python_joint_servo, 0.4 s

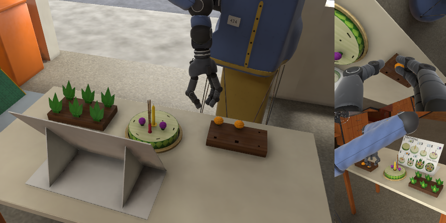R joints 119 27 -112 129 -56 2 48, 601 23 912, 16 23 -96, -81 58 0, 28, tips 0 -26 176, 15 24 178, -15 25 178. Torso joints 565. Base. Camera 1451 359 1542, -69 -41 -60, -52 85 2
arm.servo_j([2.073, 0.464, -1.959, 2.259, -0.981, 0.039, 0.835])
arm.gripper.move(0.028)
arm.move_thumb(0.000, -0.026, 0.176)
arm.move_index(0.015, 0.024, 0.178)
arm.move_middle(-0.015, 0.025, 0.178)
torso.move(0.565)
base.move(0.000, 0.000, 0.000)

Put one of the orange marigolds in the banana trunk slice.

arm.servo_j([2.058, 0.321, -1.929, 2.209, -1.008, -0.006, 1.082])
arm.gripper.move(0.029)
